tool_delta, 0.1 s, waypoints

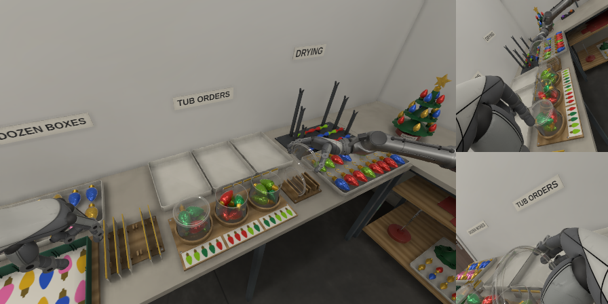R 292 501 605, -77 38 -50, -58 -10 81, 104, tips 8 -14 130, 26 121 130, 6 117 133, -12 115 131. L -258 371 184, 11 99 13, -65 17 -74, 28, tips 14 -21 134, 17 -81 136, 7 -47 80, -11 -44 71. Base. Camera 685, 1 62 78, 100 -2 0

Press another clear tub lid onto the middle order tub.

R532518566522471473499t500523503i496479506m500492502r500495501 L499500500500500501500t499500500m500500499r500500499 B500500500
